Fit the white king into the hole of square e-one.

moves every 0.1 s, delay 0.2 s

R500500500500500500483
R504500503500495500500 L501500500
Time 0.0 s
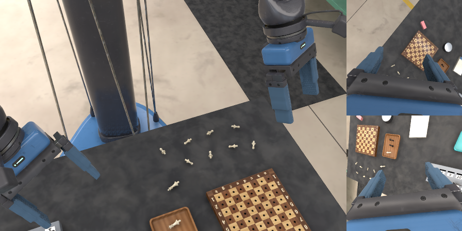C552 R459630313551585484432527432094e401591397 L557623355531586458436487425094e492590442

R511501506500487499466 L502499500
R519502510499478497500 L505499501500499500500
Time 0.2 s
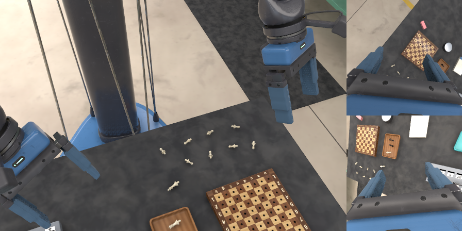C552 R459630313551585484433527431094e401591397 L557623355531586459436487425094e492590442

R524503513499472496460 L507500501500498500500
R526503515499470494469 L509500501500497500500
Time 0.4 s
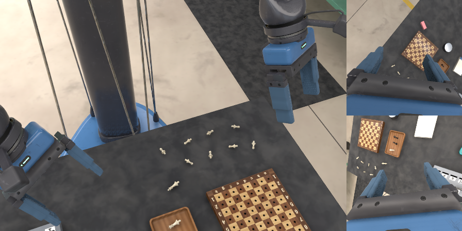C552 R462630315553584490442528423081e402590395 L557622355531586459436487425094e492590442

R526503516498469492467 L511500501500497500500
R526502517497469490500 L513500502500497500500
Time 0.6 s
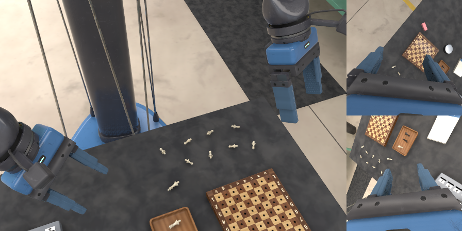C552 R468631318557582502462529412052e404590392 L559622356532586459437487423094e493590441

R526502517497471488500 L513500503500496500500
R525502517496472486500 L514500503500496500500
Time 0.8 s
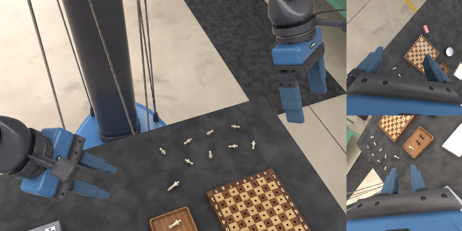C552 R474632322560578515486529405027e406588387 L562623356532586460439486422094e493590440

R525502516496472484500 L514500503500496500500
R525502516496474482500 L513499503500496500500
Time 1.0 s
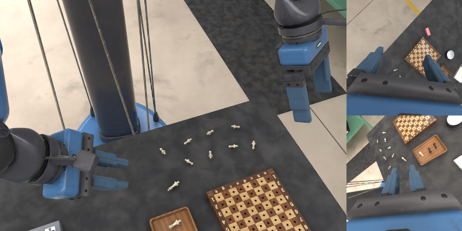C552 R479632326563573527510527404027e408587383 L565623357534586461442486420094e494591439

R525502516495475480500 L513499503500496500500
R523502515495478480500 L512500503500497500500
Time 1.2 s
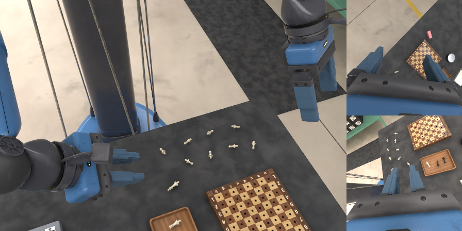C552 R485633329565565539533521408027e411585379 L568623357535586462444486418094e495591437

R520502513496483482500 L510500503500498499500
R517502511497489488500 L507499502500498499500
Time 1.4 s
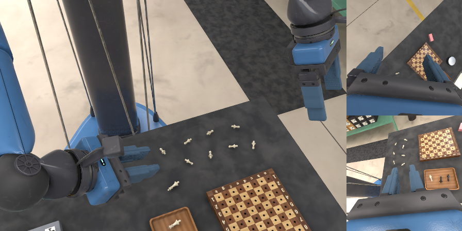C552 R492634334567554551556509417027e416581372 L571623358536586463447486417094e496591435

R514502509 L505499502
R509501506499499499500 L502500501500499500500
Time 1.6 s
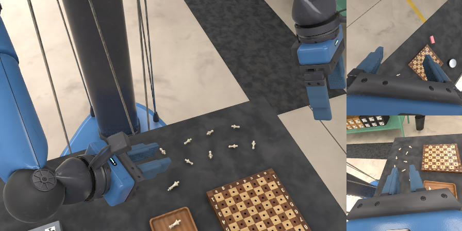C552 R495634336567549555563502422027e418580370 L573623359537585463447487416094e496591435

hold
R500500500 L500499500
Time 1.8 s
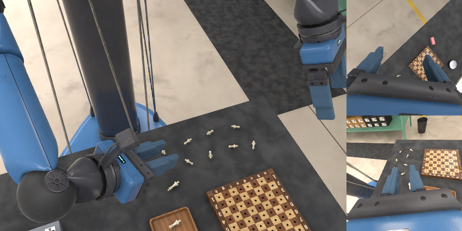C552 R498635337567549556564500424027e420579369 L574623359537585464448487416094e496591435

hold
hold
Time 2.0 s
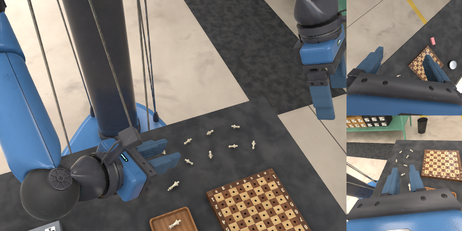C552 R498635338567549556565500424027e421579369 L574623359537585464448486415094e496591435

R500502500 L500502500
R500507500e500508500 L500508500e500508500
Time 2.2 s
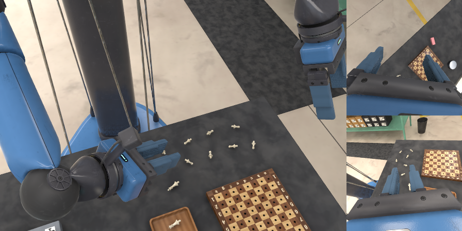C552 R498635338567549556564500423027e421579369 L574622359537585464448487415094e496591435

R500514500e499517501 L500515501e500516500
R500520500e500521500 L500520501e500521500
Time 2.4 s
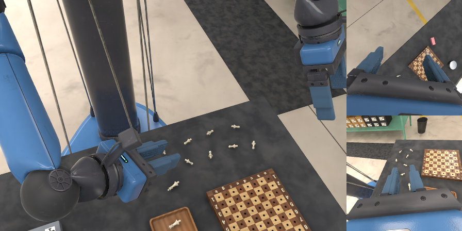C552 R498636338567549556564500423027e421580369 L574624359537585464448487415094e496592435

R500525500e501519498 L500524500e500521500
R500525500e501519498 L500525500e500520500
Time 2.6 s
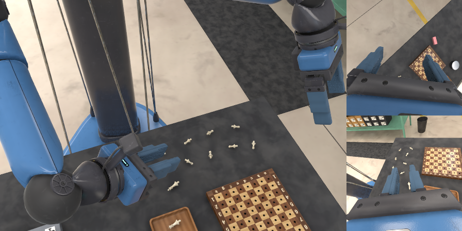C552 R498640338567549556564500423027e421582369 L574627359537585464448487415094e496595435

R500521500e500520500 L500521500e500520500
R500520500e500520500 L500520500e500520500
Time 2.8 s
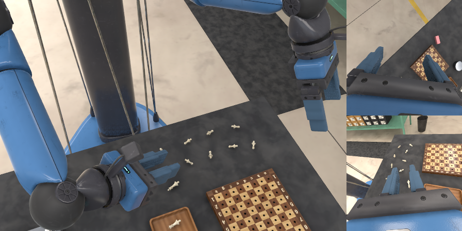C552 R498646338567549556564500423027e421586369 L574633359537586464448487415094e496599435

R500520500e500520500 L499520500e500520500
R500519500e500520500 L499520500e500520500
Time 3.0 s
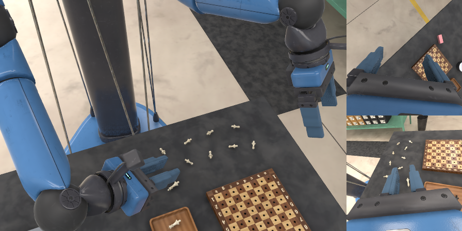C552 R498651338567549556564500423027e421593369 L574639359537585464448487415094e496606435

R500519500e500520500 L500519500e500520500
R500519500e500520500 L500519500e501520499
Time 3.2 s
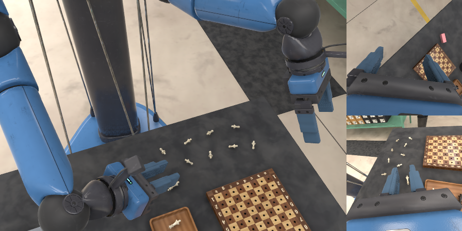C552 R498655338567549556564500423027e421595369 L574643359537585464448487415094e496608435

R500519500e500521500 L500519500e501520499
R500516500e499522502 L500515500e501521499
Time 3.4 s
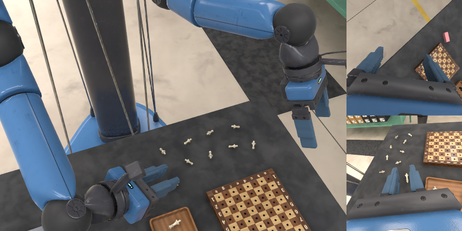C552 R498659338567549556564500423027e421600369 L574647359537585464448487415094e496613435

R500509500e498518503 L500508501e501516498
hold
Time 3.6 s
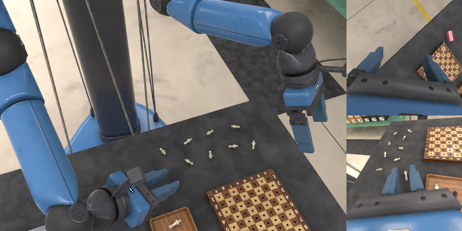C552 R498663338567549556564500423027e421604369 L574651359537586464448487415094e496617435

L500500500
hold
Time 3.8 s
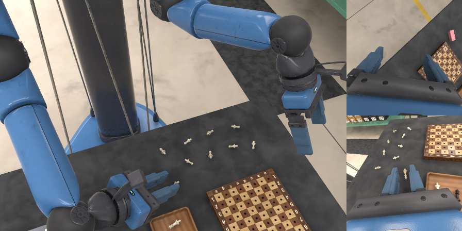C552 R498665337567549556564500423027e421609369 L574652359537585464448487415094e496621435

L500501500
hold
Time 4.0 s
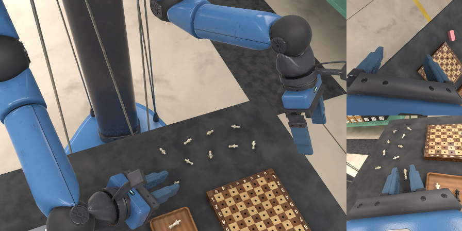C552 R498664338567549556564500423027e421609369 L574652359537585464448487415094e496621435

R501503501
R502507503
R503509504
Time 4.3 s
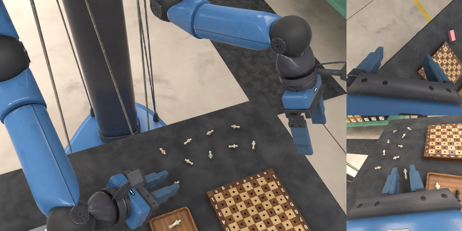C552 R498665338567549556564500423027e421609369 L574652359537585464448487415094e496621435

R503509503
R502507501
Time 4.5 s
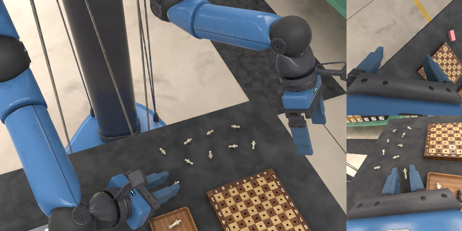C552 R499666338567549556564500423027e421608369 L574653359537585464448487415094e496621435

R501505500
R500504500
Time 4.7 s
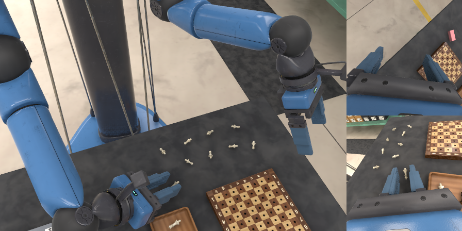C552 R499668339567549556564500423027e422608369 L574653359537585464448487415094e496621435

hold
hold
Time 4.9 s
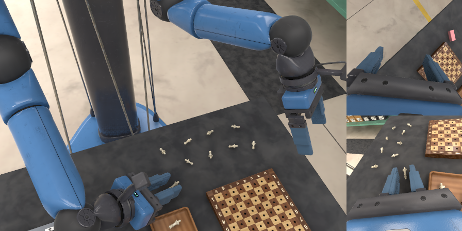C552 R500670339567549556564500424027e422607368 L574653359537585464448487415094e496621435

R500501500500500500495
hold
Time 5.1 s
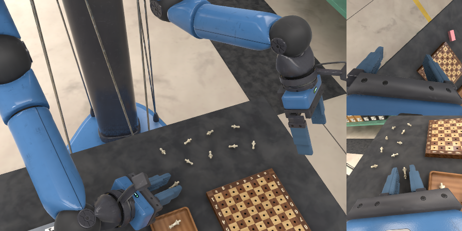C552 R500669339567548556564500424027e422607368 L574652359537585464448487415094e496621435

hold
R500501500500501500495
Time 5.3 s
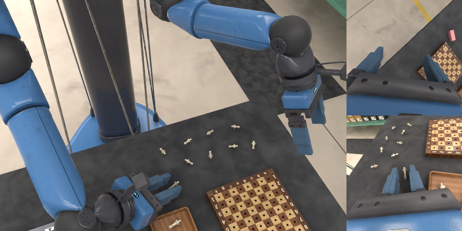C552 R500669339567548556564500424027e422607367 L574653359537585464448487415094e496621435

hold
R500501500500500500495
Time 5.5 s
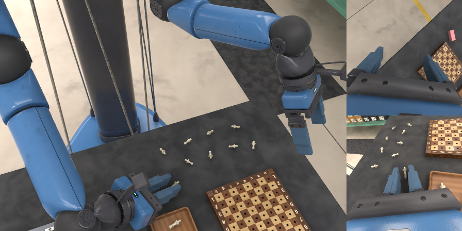C552 R499669339567548556565500424022e422607367 L574652359537585464448487415094e496621435

hold
R500501500500500501496
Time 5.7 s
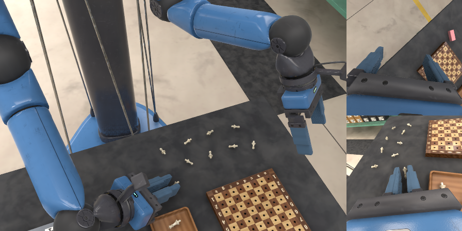C552 R499669339567548556564500423017e422607368 L574653359537585464448487415094e496621435

hold
R501501500499500500497
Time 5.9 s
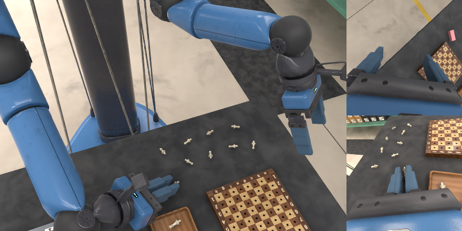C552 R499669339567548556564500423012e422607368 L574653359537585464448487415094e496621435

hold
hold
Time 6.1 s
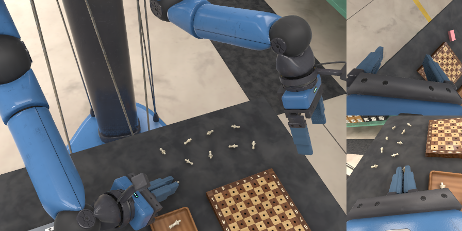C552 R499669339567548556564500423007e422607367 L574653359537585464448487415094e496621435

hold
R499498501500500500504
